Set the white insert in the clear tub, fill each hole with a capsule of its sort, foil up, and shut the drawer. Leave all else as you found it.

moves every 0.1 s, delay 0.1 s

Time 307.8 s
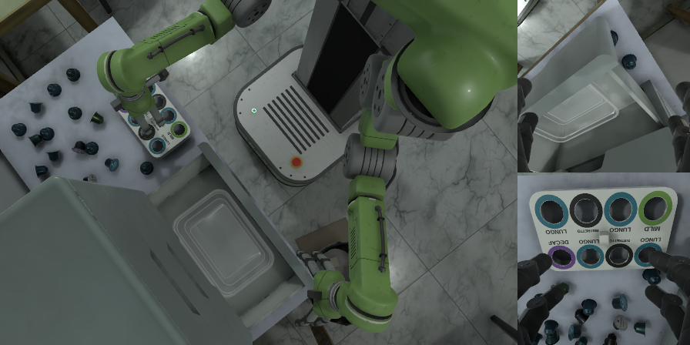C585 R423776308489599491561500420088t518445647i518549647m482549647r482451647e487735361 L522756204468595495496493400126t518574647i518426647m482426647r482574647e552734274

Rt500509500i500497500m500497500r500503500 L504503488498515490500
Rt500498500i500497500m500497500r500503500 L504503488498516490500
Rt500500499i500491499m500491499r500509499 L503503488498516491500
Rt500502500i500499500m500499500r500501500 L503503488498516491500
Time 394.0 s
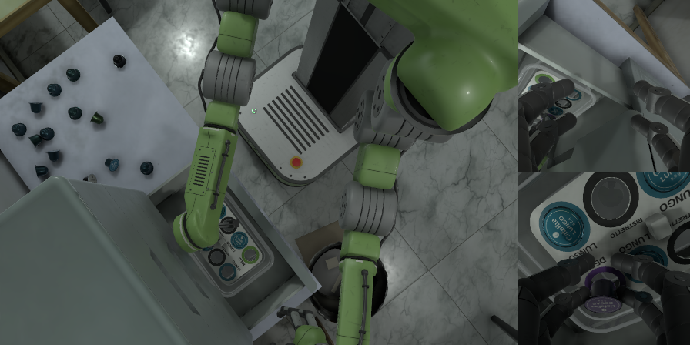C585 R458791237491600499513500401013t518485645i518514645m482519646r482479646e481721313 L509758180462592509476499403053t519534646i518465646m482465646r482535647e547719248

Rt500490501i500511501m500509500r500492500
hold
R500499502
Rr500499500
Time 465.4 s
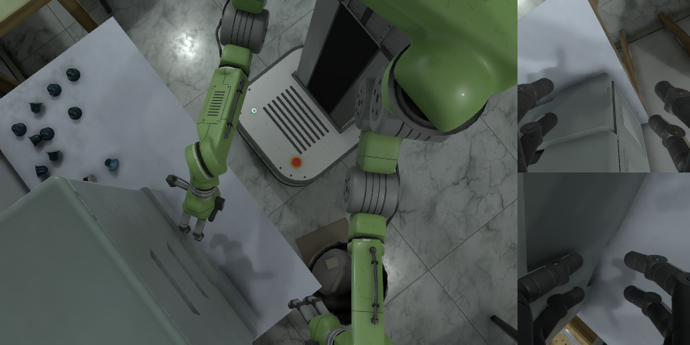C585 R458781239484583447539555574037t518474647i518527647m482527646r482473646e488741346 L519758182466594495515500401092t519554646i518446647m482446646r482554647e550727256

R494498495
hold
Rt500488502 L500499501
hold
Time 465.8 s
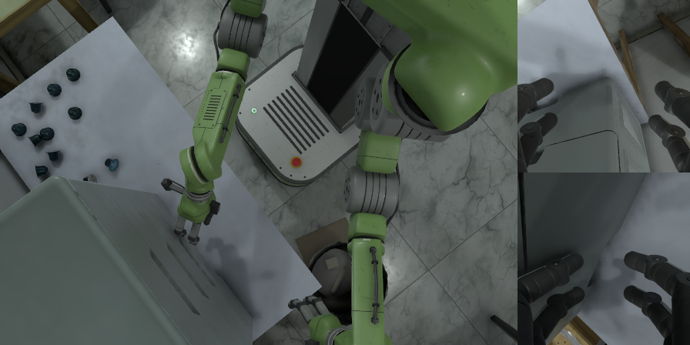C585 R456781237484583447539555574037t518474646i518527647m482527646r482473646e487740344 L520758182466594495515500401092t519554646i518446647m482446646r482554647e550727256

Rt501487502
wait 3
Rt500486502
L498499501
hold
L499499501
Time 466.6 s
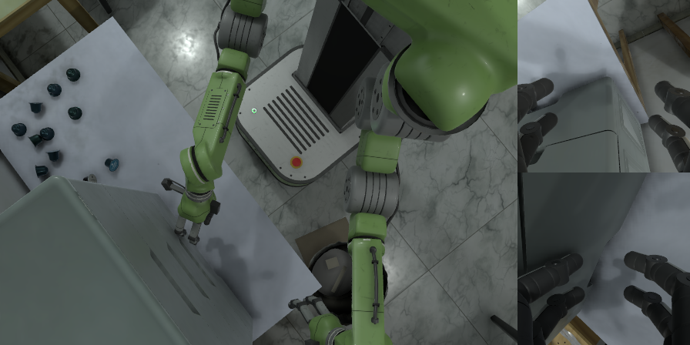C585 R456781237484583447539555574037t518474646i518527647m482527646r482473646e487740344 L519758182466594495515500401092t519554646i518446647m482446646r482554647e550727256

hold
hold
R503498502t501479501i500506500m500505500r500495500
R508498506t501472499i500512500m500511500r500489500
R516497513t501468497i500516500m500516500r500484500
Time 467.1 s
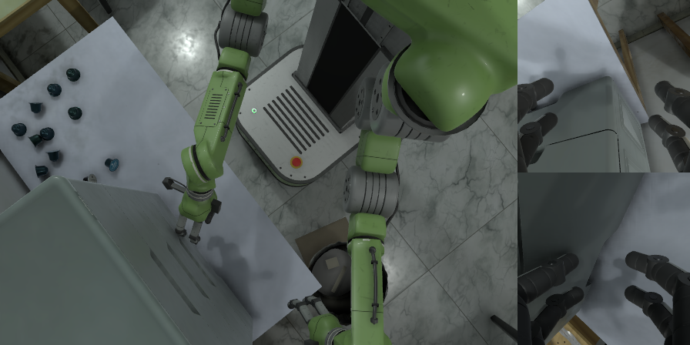C585 R457781238484583447539555574047t518467647i518530647m482530646r482470646e487741345 L519758181466594495515500401092t519554646i518446647m482446646r482554647e550727256

R522496520t501467495i500518500m500518500r500482500
R526495528t500475495i500517500m500517500r500483500
R527493534t499501501
R526491535t499513504
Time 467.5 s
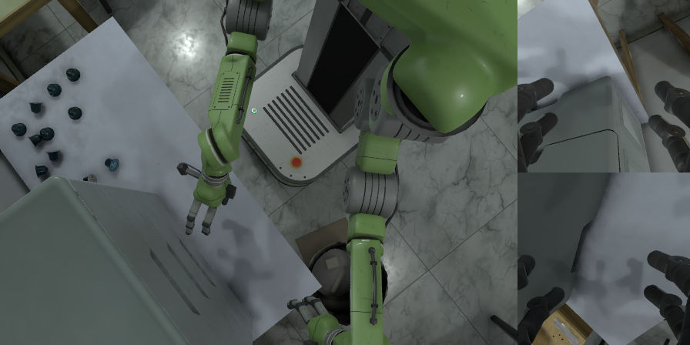C585 R466779248484583446539555574105t519430642i518550647m482550647r482450647e490742354 L519758181466594495515500401092t519554646i518446647m482446646r482554647e550727256

R524492534t500514504
R518493527t500507502
R512496519
R507498509t500501500
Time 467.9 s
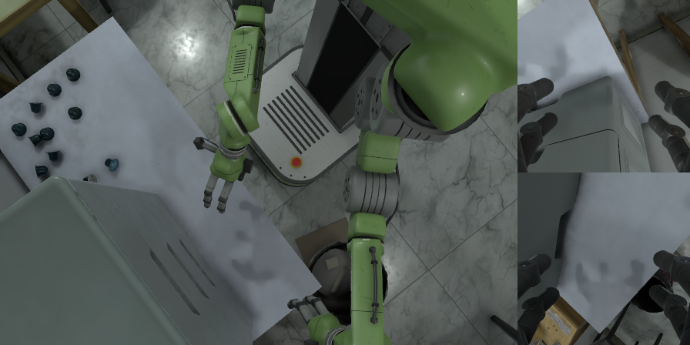C585 R475776261484583446538556574093t519445647i518554647m482554646r482446646e493741368 L519758182466594495515500401092t519554646i518446647m482446646r482554647e550727256

hold
hold
hold
R500499502
hold
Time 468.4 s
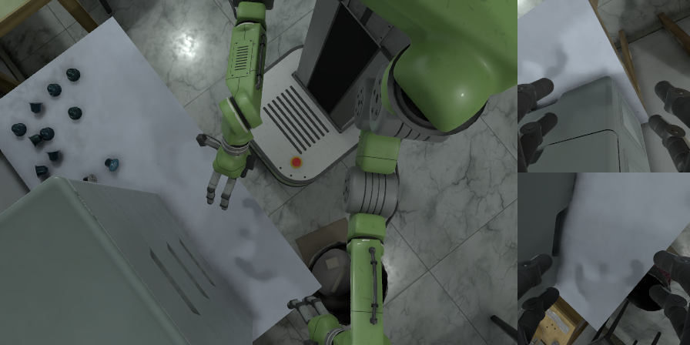C585 R476776262484583446539555574092t519446647i518554647m482554646r482446646e493741370 L519758181466594495515500401092t519554646i518446647m482446646r482554647e550727256

hold
L501498502
hold
hold
hold
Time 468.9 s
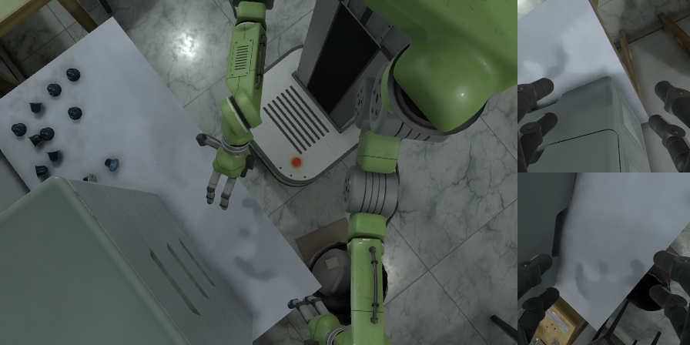C585 R476776262484583447539555574092t519446647i518554647m482554646r482446646e493741370 L519758182466594495515500401092t519554646i518446647m482446646r482554647e550726256

hold
hold
hold
hold
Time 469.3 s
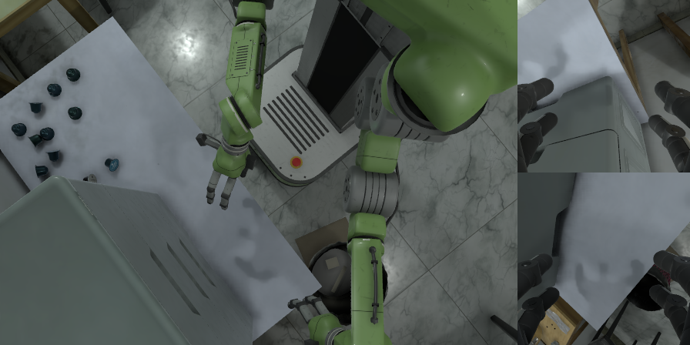C585 R476776262484583447539555574092t519446647i518554647m482554646r482446646e493741370 L519758182466594495515500401092t519554646i518446647m482446646r482554647e550726256

hold
hold
hold
hold
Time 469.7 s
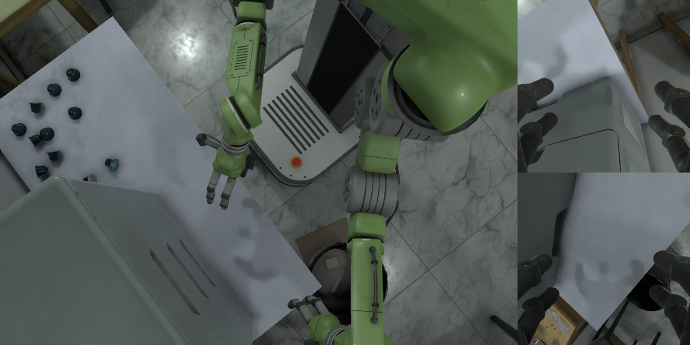C585 R476776262484583447539555574092t519446647i518554647m482554646r482446646e493741370 L519758182466594495515500401092t519554646i518446647m482446646r482554647e550726256

done
